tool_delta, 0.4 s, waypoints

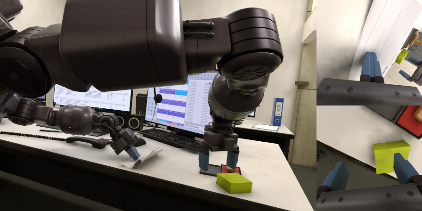R 207 223 699, 0 100 0, 94 0 35, 94. L -66 277 892, 71 70 -10, 69 -71 -10, 0. Camera 294, 1 8 100, 100 -8 0

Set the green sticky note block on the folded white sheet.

R479543507500500505500 L500499501500500500500
